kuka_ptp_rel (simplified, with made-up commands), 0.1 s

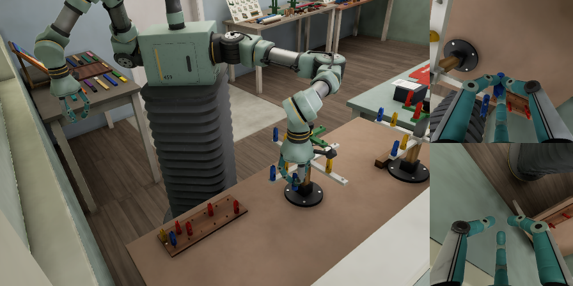R joints 151 -17 145 126 28 54 39, 369 -298 364, 0 0 -100, 37 93 0, 26, tips 0 -21 146, 18 10 146, -19 10 147. L joints 78 66 -79 93 -130 109 7, 479 444 207, 1 0 -100, 96 26 1, 6, tips 0 8 145, 10 -5 146, -12 -7 145. Torso joints 413. Base. Camera 1203 400 829, -81 -21 -55, -18 98 -10

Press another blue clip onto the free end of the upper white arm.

R: GRIP(25.8)
L: PTP_REL {A1 0.57, A2 2.39, A3 0.45, A4 -1.40, A5 0.12, A6 0.96, A7 0.50}
L: GRIP(0.0)
